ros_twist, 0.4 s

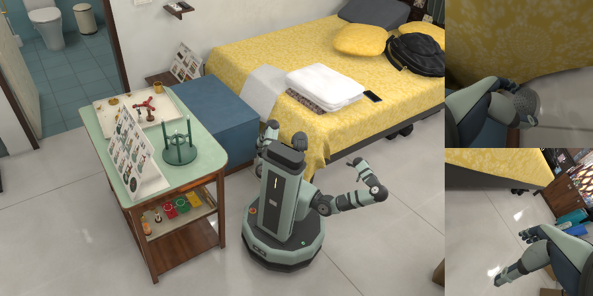R 448 -268 447, 1 0 -100, 99 -16 1, 81, tips 13 -10 103, 18 89 104, 3 90 105, -11 90 102. L 388 397 208, 0 0 -100, -97 -26 0, 58, tips 13 -5 105, 20 -75 106, 6 -76 105, -8 -36 47. Base. Camera -1222 -568 2032, 56 49 -67, 65 -76 -2

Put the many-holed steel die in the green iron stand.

right_twist: {linear: {x: 0.001, y: 0.001, z: 0.069}, angular: {x: 0.00, y: 0.00, z: 0.00}}
right_gripper: {position: 0.081}
right_thumb: {thumb_x: 0.000, thumb_y: 0.000, thumb_z: 0.000}
right_index: {index_x: 0.000, index_y: 0.000, index_z: 0.000}
right_middle: {middle_x: 0.000, middle_y: 0.000, middle_z: 0.000}
right_ring: {ring_x: 0.000, ring_y: 0.000, ring_z: 0.000}
left_twist: {linear: {x: 0.001, y: 0.000, z: 0.069}, angular: {x: 0.00, y: 0.00, z: 0.00}}
left_gripper: {position: 0.043}
left_thumb: {thumb_x: 0.000, thumb_y: 0.000, thumb_z: 0.000}
left_index: {index_x: 0.000, index_y: 0.000, index_z: 0.000}
left_middle: {middle_x: 0.000, middle_y: 0.000, middle_z: 0.000}
left_ring: {ring_x: 0.000, ring_y: 0.000, ring_z: 0.000}
cmd_vel: {linear: {x: 0.000, y: 0.000}, angular: {z: 0.000}}
